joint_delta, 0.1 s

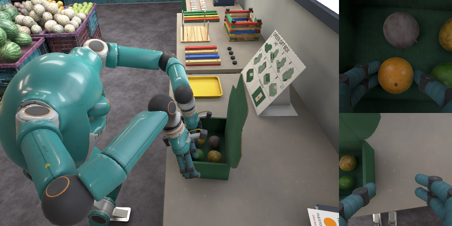R joints 102 77 -62 119 -99 85 -22, 526 -209 182, 37 1 -93, -2 -100 -2, 59, tips 0 -38 145, 12 38 147, -12 38 146. L joints 91 41 -64 101 -119 90 -14, 535 51 33, 27 0 -96, 0 -100 0, 46, tips 0 34 145, 12 -29 147, -12 -29 146. Torso joints 405. Base. Camera 535 -711 790, -12 77 -63, 99 12 -4

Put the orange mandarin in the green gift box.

R506516537494542482551490t500505500i500495500m500495500 L500499500499499502505499t500500500i500499500m500499500 B500500500
